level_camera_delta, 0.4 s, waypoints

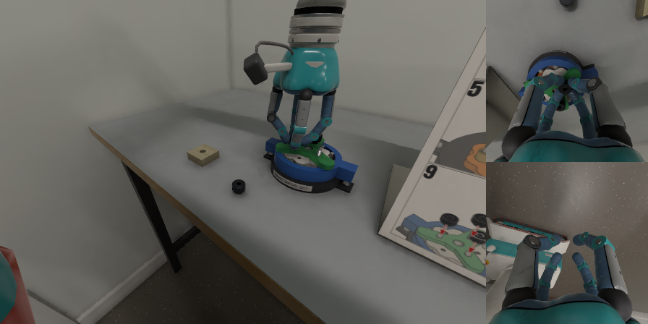R 208 563 -511, -1 100 -1, -87 -1 -49, 30, tips 0 -22 123, 21 0 123, 0 22 123, -21 0 123. L 85 132 264, 0 100 0, -98 0 19, 13, tips 0 11 123, 15 0 123, 0 -15 123, -11 0 122. Base. Head 34 34. Camera 1014, 0 57 82, 100 0 0

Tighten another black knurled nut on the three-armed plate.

R500500500t500500500i500500500m500500501r500500500 L503499499500501500509t500505500i505500500m500495500r496500500 B500500500 E500500
